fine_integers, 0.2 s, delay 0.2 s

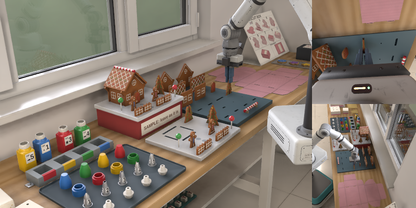R 512 270 87, 0 0 -100, -70 -72 1, 6. Base. Camera -1150 702 639, 93 -5 -36, -7 -100 -4
51183,27007,8691,29079,-11758,-36,635,0,0,0

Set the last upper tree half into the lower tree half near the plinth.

50737,27387,11466,29260,-11315,-30,350,-16,1,0
